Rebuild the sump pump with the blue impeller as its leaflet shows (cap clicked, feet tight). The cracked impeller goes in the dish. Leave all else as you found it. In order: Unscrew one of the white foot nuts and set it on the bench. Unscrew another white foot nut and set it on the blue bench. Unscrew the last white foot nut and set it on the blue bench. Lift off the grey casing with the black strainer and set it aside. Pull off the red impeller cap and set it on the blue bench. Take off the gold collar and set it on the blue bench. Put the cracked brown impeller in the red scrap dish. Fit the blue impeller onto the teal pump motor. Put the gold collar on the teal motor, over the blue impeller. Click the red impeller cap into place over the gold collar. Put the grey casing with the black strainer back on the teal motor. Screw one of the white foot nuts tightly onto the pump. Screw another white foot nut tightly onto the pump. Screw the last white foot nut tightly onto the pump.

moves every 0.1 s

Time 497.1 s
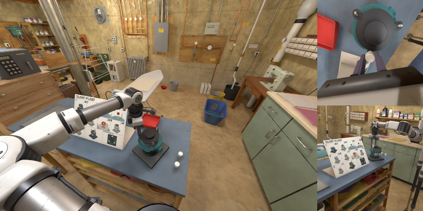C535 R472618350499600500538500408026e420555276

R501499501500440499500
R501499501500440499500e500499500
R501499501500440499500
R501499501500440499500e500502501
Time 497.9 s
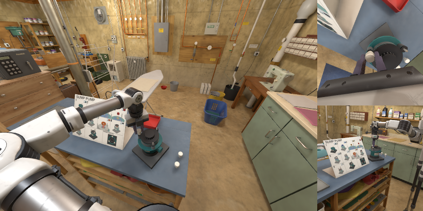C535 R472618350499600500584501554026e421553276

R500499502500440499500e499502500
R500499501500440499500e499503500
R500498502500440499500e500498499
R500498501500439500500e499502500
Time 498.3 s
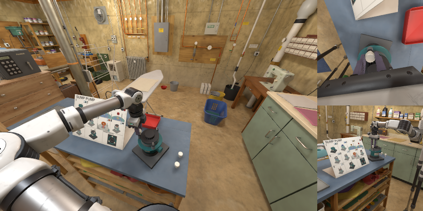C535 R472618350500600499512501599026e421553276

R500498501500439500500
R500498501500444500500e503491498
R500498501500464500500
hold
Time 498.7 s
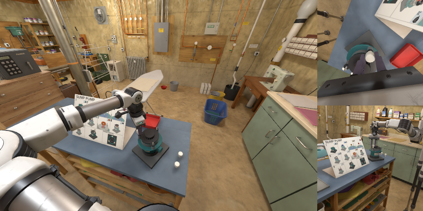C535 R472618350500600500450500586026e422551275

hold
hold
R500499501500500500510
R500499501500500500508
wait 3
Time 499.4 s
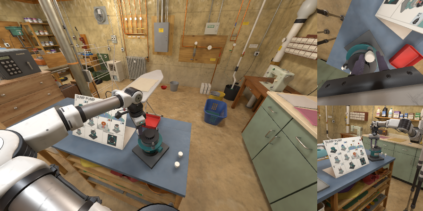C535 R472617350500600500449500586034e422550275

hold
R500500500500513500500
R500500500500536500500
R500501500500553500500
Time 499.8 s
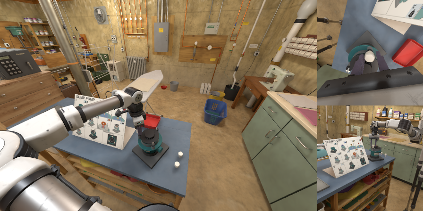C535 R472617350500600500471500596034e421552276

R500501500500559500500
R500500500501559500500
R500500500501559500500
R499500499500559500500
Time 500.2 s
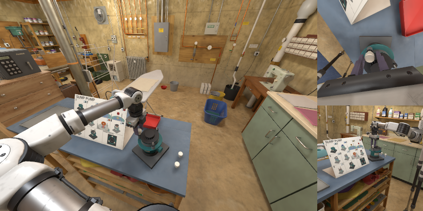C535 R472617350500600500554500584034e419559277

R500500500500559500500
R500500500500559500500
R500500500501559500500
R500500500501559500500
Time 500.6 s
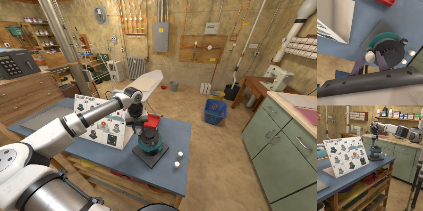C535 R472617350500600500599500514034e418565278

R500501500500559500500
R500500500500559501500e499514504
R500500500500559500500
R500500500500560500500
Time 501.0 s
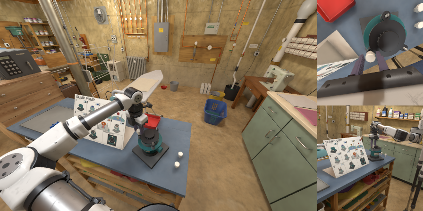C535 R473618350500600500575500433034e418571279

R500500500500559500500
R500500500501559500500e500498499
R500500500501559500500e501492499
R500500499500559500500
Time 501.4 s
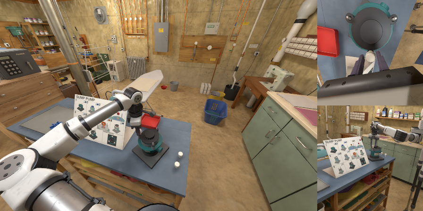C535 R472618350500600500497500400034e418571279

R500500500500559500500
R500500500500559500500e500504501
R500500500500559500500e500492498
R500500500500559500500
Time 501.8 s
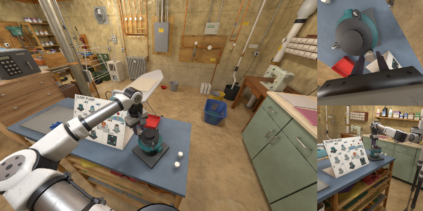C535 R473618350500600500422500437034e418571279

R500500500501559500500
R500500500501560500484
R500500500500559500500
R500500500500546501500
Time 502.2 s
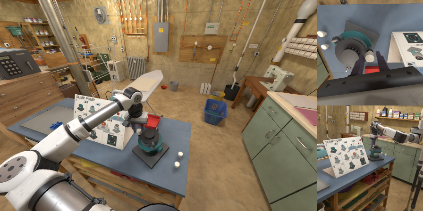C535 R473618350500600500402500519029e418574280

R500501500500523500500
R499501500500493500500
R499501500500464500500
R499501500500447500500
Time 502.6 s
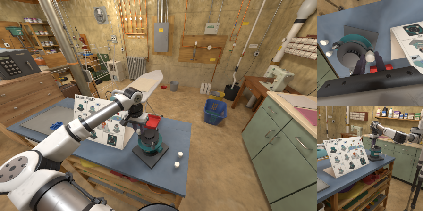C535 R473618350500600500401500517026e418574280

R500501500500440500500
R500501500499439500500
R500501500499440500500
R500500500499441500500
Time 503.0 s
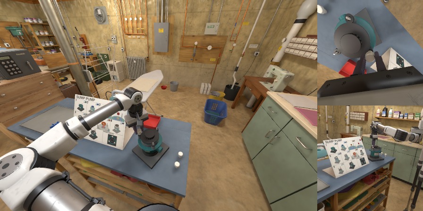C535 R473618350500600500424500435026e418569279

R500500500499440500500
R500500500499440500500
R500500500499440500500
R500500501499440500500
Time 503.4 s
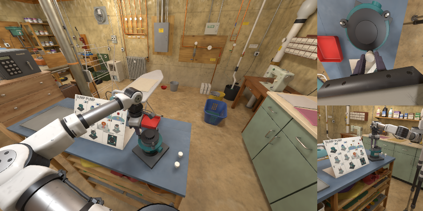C535 R473618350500600500501500400026e418564277

R500500501499440500500
R500500501499440499500
R501500501500441499500
R501500501500441500500
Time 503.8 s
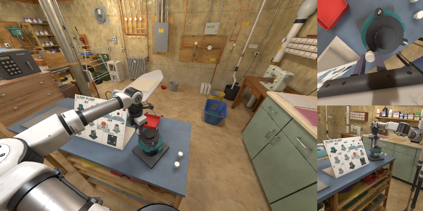C535 R472618350500600500578500437026e420557276

R501500501500440499500
R501500501500440499500e503489498
R500500501500440499500e500502501
R500499501500440499500
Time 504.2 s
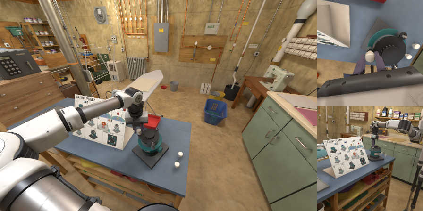C535 R472618350499600500598501519026e421553276

R501499501500440499500e499503500
R501499501500440499500e499504501
R500499501500441499500
R500499501500441499500e499503500
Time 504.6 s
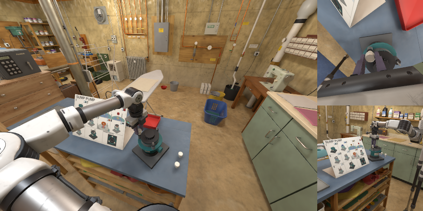C535 R473618350500600500548500588026e421552276

R500499501500440499500
R500499501500440499500e503492499
R500499501500440500500
R500499501500453500500
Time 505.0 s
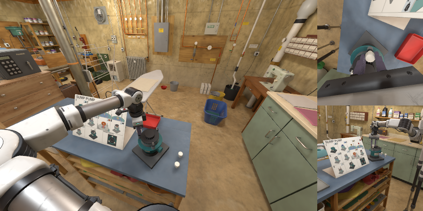C535 R472617350500600500464500593026e422549275

R500499501500476500500
hold
hold
R500499501500501500510
R500500501500501500508
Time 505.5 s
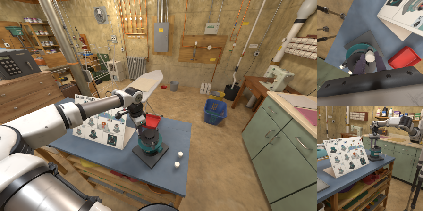C535 R472617350500600500445500583026e423546275

hold
hold
R500500500500504500500
R500500500500524500500
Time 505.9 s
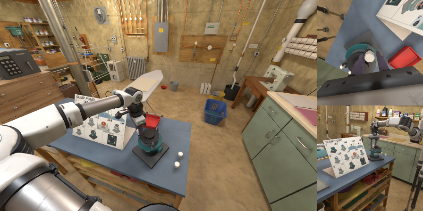C535 R472617350500600500447500585034e423547275

R500500500500547500500e493519502
R500500500500558500500
R500500500500559500500
R500500499500559500500
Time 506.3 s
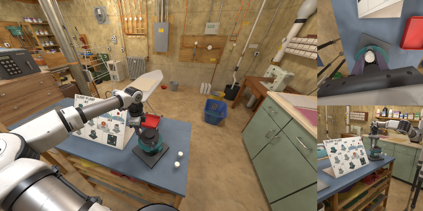C535 R473617350500600500519500598034e421554276

R500500500501559500500
R500501500501560500500
R499500500500560500500
R500500500500559500500
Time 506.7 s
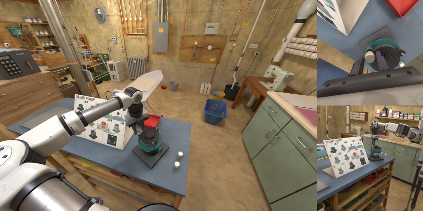C535 R473617350500600500588500548034e419561277

R500500500500559500500
R500500500501560500500
R500500500501560500500
R500501499500559500500
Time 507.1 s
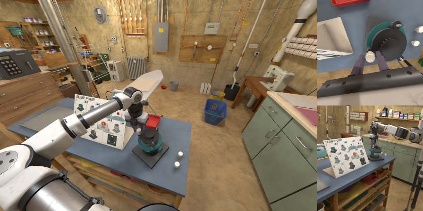C535 R473617350500600500593500464034e418566278

R500500500500559500500
R500500500500560500500
R500500500501560500500
R500500500501559500500
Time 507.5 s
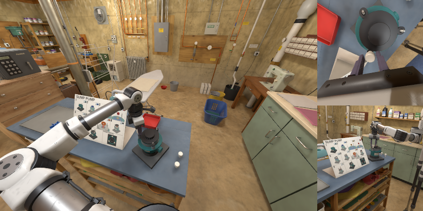C535 R473617350500600500532500405034e418571279

R500500500500559501500e500494499
R500501500500560501500
R500500500500560500500
R500500500500559500500
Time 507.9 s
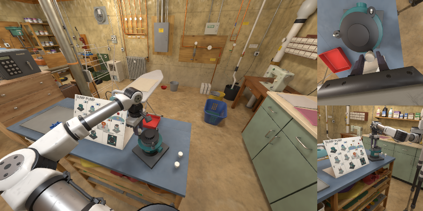C535 R473617350500600500448500415034e418572279

R500500500500559500500e500496499
R500500500500560500500e501490499
R500500500500560500484
R500500500501559500500
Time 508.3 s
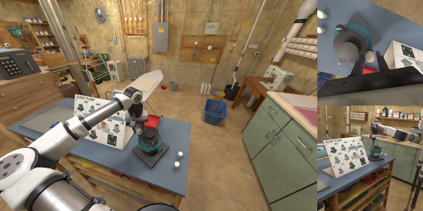C535 R473617350500600500401500485034e418571279

R500500500501555500500
R500500500500535500500
R500500500500510500500
R499500500500478500500
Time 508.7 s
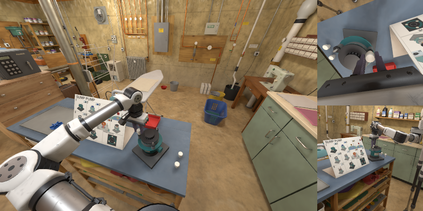C535 R473617350500600500406500535027e418574279

R499500500499453500500
R500500500499442500500
R500500500499440500500
R500500500499440500500
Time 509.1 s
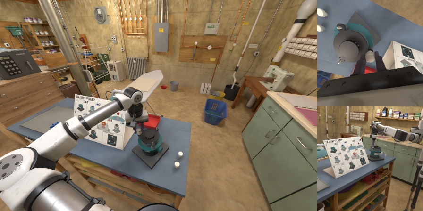C535 R473617350500600500408500461026e418570279

R500500500499440500500
R500500500499440500500
R500500500499440500500
R500500500499441500500
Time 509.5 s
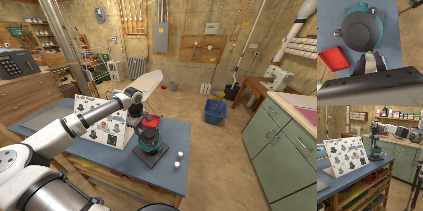C535 R473617350500600500471500404026e418564278

R500500500499441500500
R500500501499440500500
R501500501499440499500
R501500501500440499500
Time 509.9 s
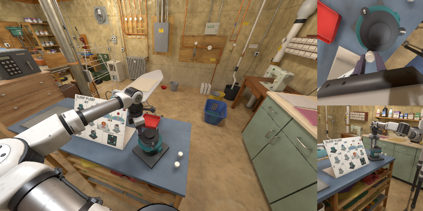C535 R472617350500600500555500416026e420557277

R501499501500440499500
R501499501500440499500
R501499501500440499490e500499500
R501499501500441499500e499504501
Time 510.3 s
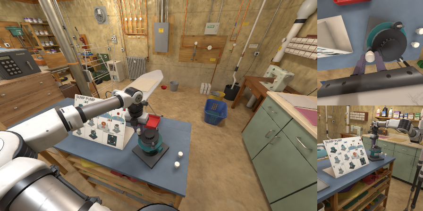C535 R472617350499600500599501489026e421552276

R501499501500441499500e500500500
R501499501500440499500e499503500
R501499501500440499500
R500499501500440499500e498505500
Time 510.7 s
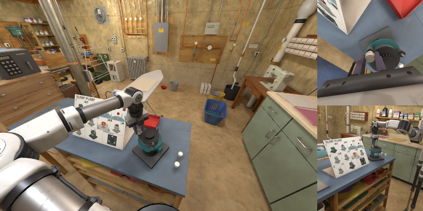C535 R473617350499600500573501569026e421552276

R500499501500440499500e499504501
R501499501500440499500e499502500
R501499501500440499500e499502500
R501499501500441499500
